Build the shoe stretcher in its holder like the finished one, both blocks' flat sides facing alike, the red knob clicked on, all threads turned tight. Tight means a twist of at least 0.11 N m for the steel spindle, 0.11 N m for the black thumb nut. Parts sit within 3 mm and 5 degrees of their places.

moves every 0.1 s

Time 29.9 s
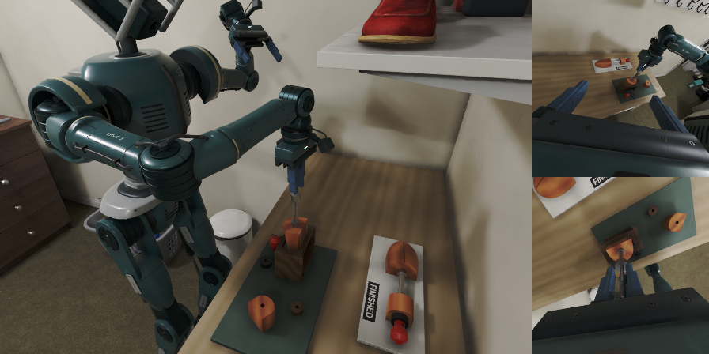C531 R516608411502600500451501413019e460565361 L498547495547556432422491438110e479580573

R500500500499449500500
R500500500499450500500
R500500500499449500500
R500500500499449500500
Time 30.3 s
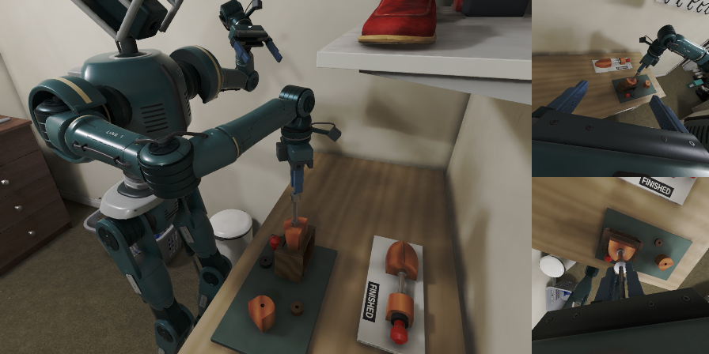C531 R516608411502600500527499404019e460564361 L498547495547556432422491438110e479580573

R500500500499449500500
R500500500498449500500
R500500500498450499500
R500500500499450500500
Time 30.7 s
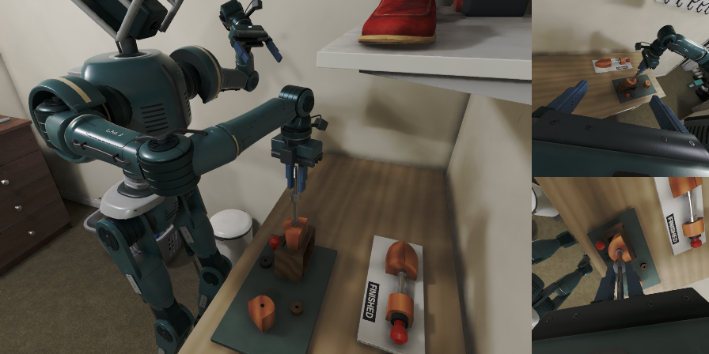C531 R516608411503600500587498450019e460563361 L499547495547556432422491438110e479580573

R500500500499449500500
R500499500499449500500
R500499500499449500500
R500500500499450500500
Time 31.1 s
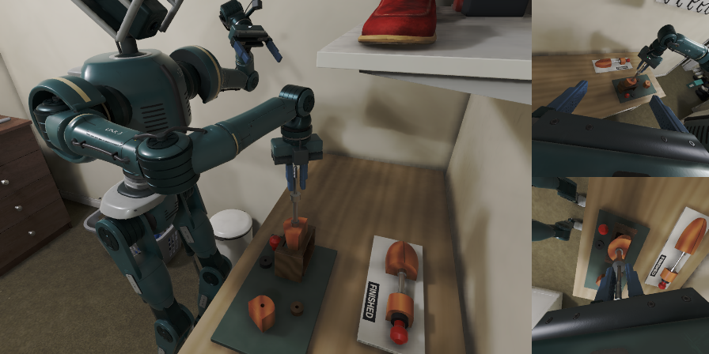C531 R516608411502600500597498526019e460562361 L498547495547556432422491438110e479580573

R500501500499450500500
R500500500498449500500
R500500500498449500500
R500500500499449500500
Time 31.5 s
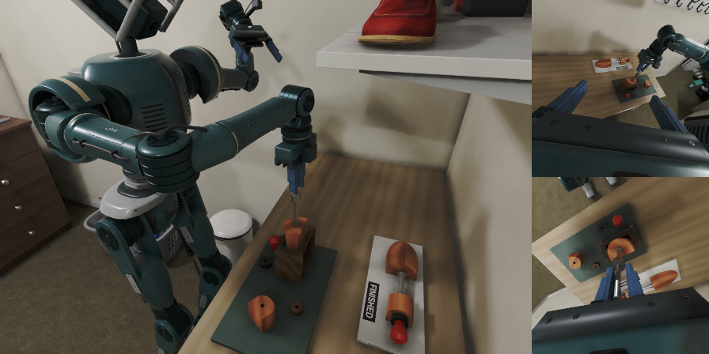C531 R516608411502600500551499586019e460561361 L498547495547556432422491438110e479580573

R500500500499450500500
R500500500499450500500
R500500500499449500500
R500500500499453500500
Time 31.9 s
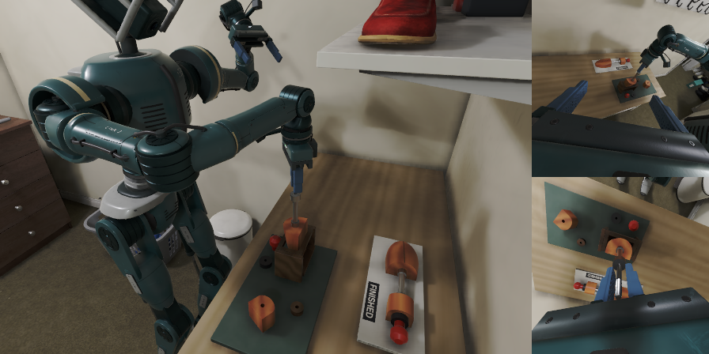C531 R516608411502600500477500597019e460560361 L498547495547556432422491438110e479580573

R500500500499471500500
R500500500499490500500
hold
hold
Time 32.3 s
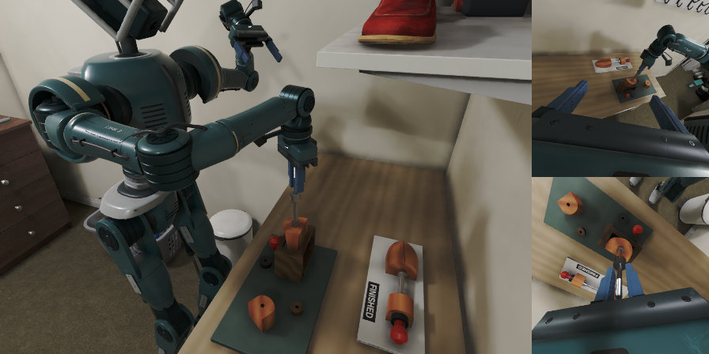C531 R516608411502600500460501592019e460560361 L498547495547556432422491438110e479580573

R500500500500503500481
R500500500501509500500
R500500500501527500500
R500500500501545500500
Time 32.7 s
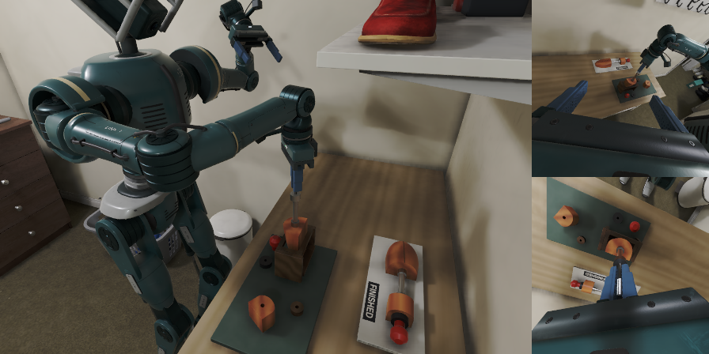C531 R516608411502600500489500599008e460560361 L499547495547556432422491438110e479580573

R500500500501553500500
R500500500501555500500
R500500501501555499500
R500500501501555499500
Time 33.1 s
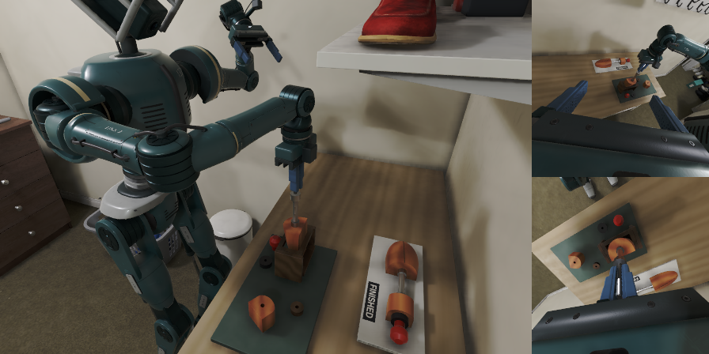C531 R516608411502600499566499575007e460560361 L498547495547556432422491438110e479580573

R501500500502555499500
R501500500502554499500
R501500501502554499500e499505499
R501499501502555499500
